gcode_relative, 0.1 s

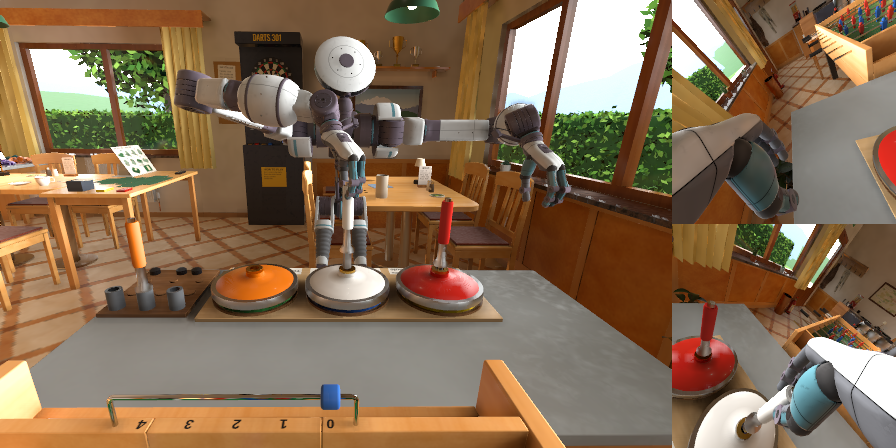R 678 4 330, 1 1 -100, 90 43 1, 22, tips 21 35 153, 30 77 155, 5 78 154. L 623 571 302, -1 1 -100, -94 -34 1, 50, tips 22 -23 153, 30 -93 154, 6 -93 154. Base. Camera 1563 -43 505, -96 1 -29, 1 100 1

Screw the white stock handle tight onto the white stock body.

T1 G91 G1 X-0.8 Y0.3 Z-1.7 A0.0 B0.0 C0.0 S7.2
